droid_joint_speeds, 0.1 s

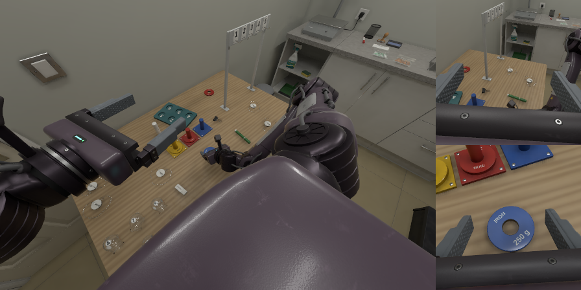R joints 50 71 -120 120 48 -54 -106, 409 -310 857, 74 -20 -64, -26 -97 0, 90. L joints 54 25 -31 144 -65 -21 -79, 321 -105 1310, 28 -94 -18, -96 -27 -3, 110. Torso joints 794. Camera 104 -52 1492, 39 -40 -83, -71 -70 0

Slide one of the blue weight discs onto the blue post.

[-0.09, -0.22, 0.07, -0.38, -0.19, 0.07, 0.29, 0.18, 0.00, 0.00, 0.00, 0.00, 0.00, 0.00, 0.00, 0.00, 0.000]
